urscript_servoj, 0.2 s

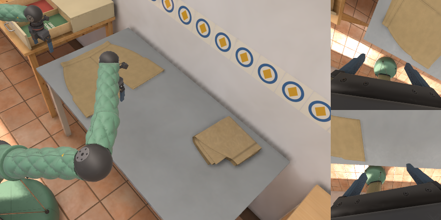R joints -16 122 28 116 -59 84 -143, 612 -417 322, 0 0 -100, 0 -100 0, 110. L joints 106 44 -89 110 -75 98 -113, 701 151 263, 0 0 -100, 0 -100 0, 110. Torso joints 536. Base. Camera -75 -1045 1389, 55 27 -79, 53 -84 9
servoj([-0.2862, 2.1345, 0.4934, 2.0292, -1.0247, 1.4611, -2.4917]) # right
rq_move(0) # right
servoj([1.8480, 0.7733, -1.5470, 1.9223, -1.3126, 1.7018, -1.9735]) # left
rq_move(0) # left
set_torso([0.536])
set_base([0.000, 0.000, 0.0000])

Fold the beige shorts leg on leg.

servoj([-0.2846, 2.1327, 0.4924, 2.0299, -1.0254, 1.4621, -2.4921]) # right
servoj([1.8486, 0.7725, -1.5469, 1.9231, -1.3121, 1.7023, -1.9718]) # left
set_base([0.030, 0.032, -0.0529])
